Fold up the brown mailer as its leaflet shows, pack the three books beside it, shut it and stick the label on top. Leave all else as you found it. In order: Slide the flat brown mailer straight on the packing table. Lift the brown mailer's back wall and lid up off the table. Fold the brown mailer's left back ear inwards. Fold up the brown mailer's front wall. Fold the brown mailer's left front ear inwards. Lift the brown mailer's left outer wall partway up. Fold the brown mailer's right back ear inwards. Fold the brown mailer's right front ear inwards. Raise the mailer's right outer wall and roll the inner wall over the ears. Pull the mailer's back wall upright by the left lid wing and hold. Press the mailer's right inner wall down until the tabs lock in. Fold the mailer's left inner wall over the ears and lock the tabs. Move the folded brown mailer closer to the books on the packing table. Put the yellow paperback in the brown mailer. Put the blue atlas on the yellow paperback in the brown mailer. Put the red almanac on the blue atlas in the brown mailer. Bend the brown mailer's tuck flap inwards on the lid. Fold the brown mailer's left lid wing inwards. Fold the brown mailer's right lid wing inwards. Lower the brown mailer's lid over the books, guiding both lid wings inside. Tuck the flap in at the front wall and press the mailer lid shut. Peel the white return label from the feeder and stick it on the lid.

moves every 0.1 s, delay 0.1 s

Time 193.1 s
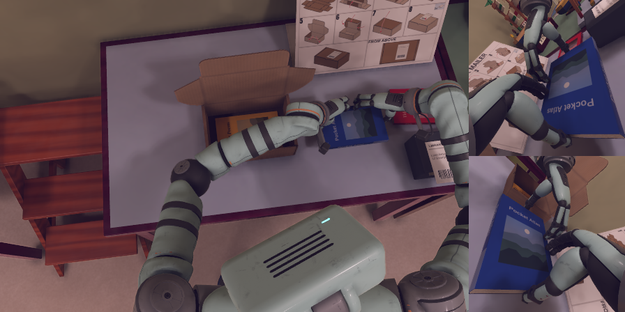C572 R583747360484598507410482540072t511496604i517581605m503581606e630730282 L557747356513598511424518437072t512504604i518419605m504419605e467721307

R466482498 L469482497t505492502
R457491497t505510501 L459491497t505491502
R453495496 L455496496
R451496496t505510501 L454497496
R451497495 L454497496t505490501
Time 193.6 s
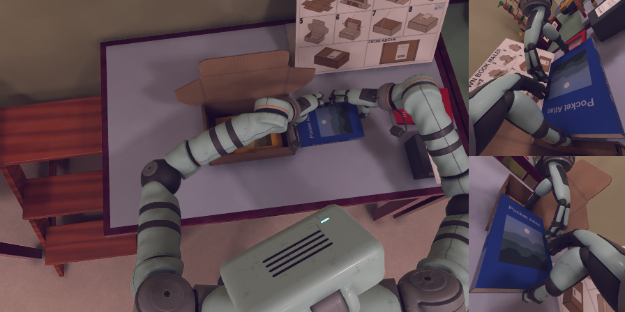C572 R563741359484598507410482540071t512497604i517581605m503581606e625728288 L537741355514598512424518437072t512504604i518419605m504419605e451720306

R451497495t506510501e474507515 L454498496t505489501
R451497496e471507515 L454498496
R451498496500501501500e470505515 L454498496t506488501
R451497495e470503514 L454498496500500500500
R451497495t506511502e468502514 L454498496
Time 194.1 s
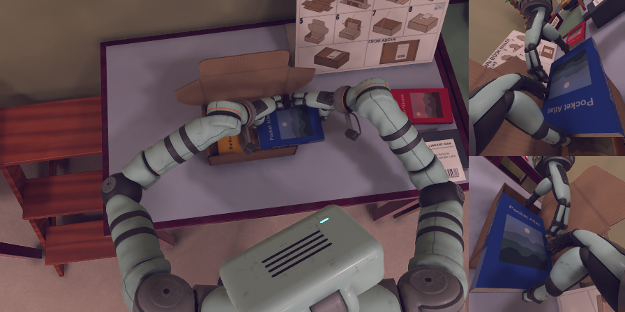C572 R540741357484598507410482541071t512497604i517581605m503581606e612731296 L514741354514598512424518437072t512504604i518419605m504419605e429720299

R451497495e466501514 L454498496t506488502
R453499497 L457499498
R463503506 L467503507
R476505514 L480506514t506488501
R488503510501501501500t506513502 L492504511499500500500t506487501
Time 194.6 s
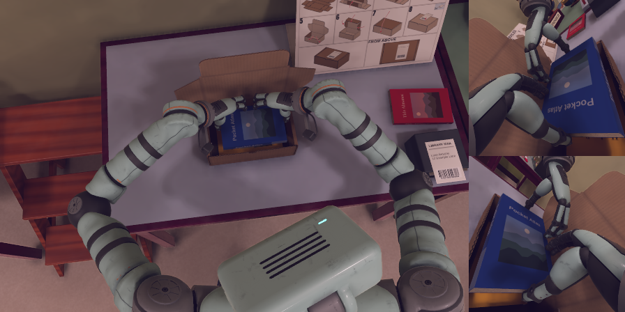C572 R515743359484598507410482541072t512496604i517581605m503581606e596731303 L489742355514598512424518438071t512503604i518419605m504419605e413718288

R496500502t506513501
Rt507513501 Lt507487501
Rt507514501
hold
R498498499 L502498499
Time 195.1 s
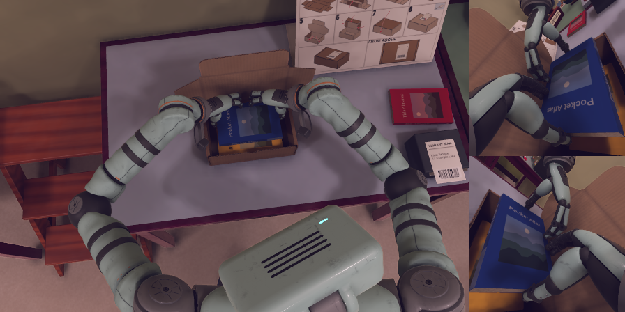C572 R513744361484598508411482541071t512497604i517581605m503581606e593731304 L487743357513598511423517438071t512503604i518419605m504419605e413718288

hold
Rt507514501
Lt507487501
R499501498 L503501499501500499500
R499511500 L504510500
R499519500 L504519501
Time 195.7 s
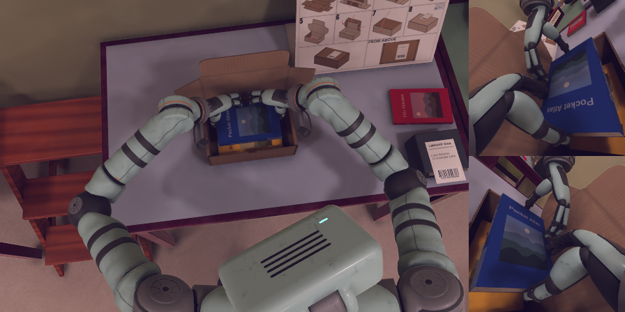C572 R513744361484598508411482541071t512498604i517581605m503581606e592731304 L487744358514598511423518438071t512503604i518419605m504419605e413719288

R499524499t508514501 L503525500t508486501
R498526499 L503526499
R498525498 L503525498
R498522498 L503522498
R498515498 L503516498
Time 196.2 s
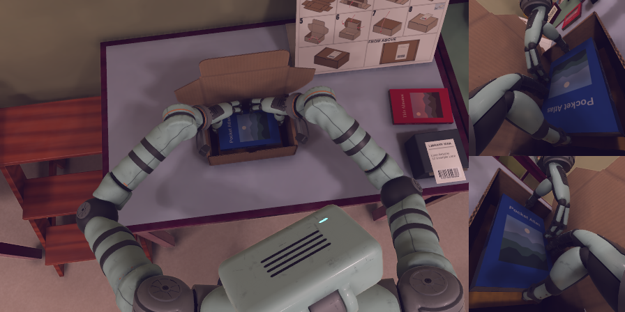C572 R514757361484598508411482541071t513498604i517581605m503581606e592737299 L487756358514598512423518439071t512503604i518419605m504419605e415726285

R498509498 L503509498
Lt507485501
hold
hold
R499497499t507510503i500504501m500504500 Lt508490503i500496500m500496500
